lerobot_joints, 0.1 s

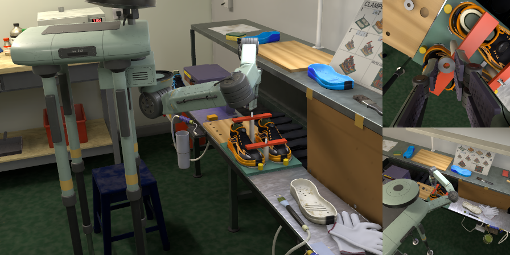R joints 47 104 -72 118 -69 98 32, 607 109 200, 0 1 -100, 69 -72 -1, 22. Torso joints 613. Base. Camera 209 -1671 859, 8 92 -38, 99 -10 -5
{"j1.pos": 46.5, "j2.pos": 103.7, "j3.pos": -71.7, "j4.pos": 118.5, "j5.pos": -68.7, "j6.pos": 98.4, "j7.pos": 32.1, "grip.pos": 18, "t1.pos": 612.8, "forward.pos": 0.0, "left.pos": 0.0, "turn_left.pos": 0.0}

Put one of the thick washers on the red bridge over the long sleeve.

{"j1.pos": 49.1, "j2.pos": 104.6, "j3.pos": -72.8, "j4.pos": 118.3, "j5.pos": -68.8, "j6.pos": 97.7, "j7.pos": 27.8, "grip.pos": 14, "t1.pos": 611.7, "forward.pos": 0.0, "left.pos": 0.0, "turn_left.pos": 0.0}
